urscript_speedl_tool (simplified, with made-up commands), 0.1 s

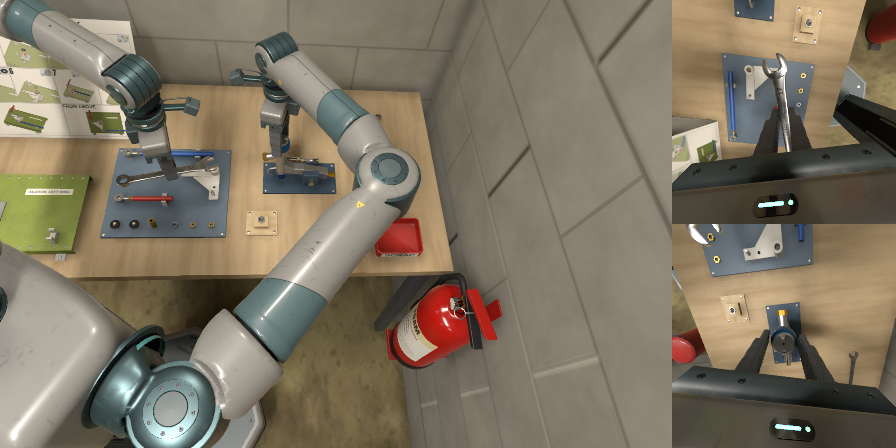R -52 833 648, 0 100 -1, 20 1 98, 53. L -287 811 535, 0 100 0, 31 0 -95, 17. Base. Camera 993, 9 88 46, 99 -10 0

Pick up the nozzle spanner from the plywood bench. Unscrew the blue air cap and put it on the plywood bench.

right: speedl(in_tool([-0.001, 0.001, 0.000, 0.06, 0.06, 1.90]), a=5)
right: rq_move(150)
left: speedl(in_tool([0.000, 0.000, 0.000, 0.00, 0.00, 0.00]), a=5)
left: rq_move(255)
set_base([0.000, 0.000, 0.00])
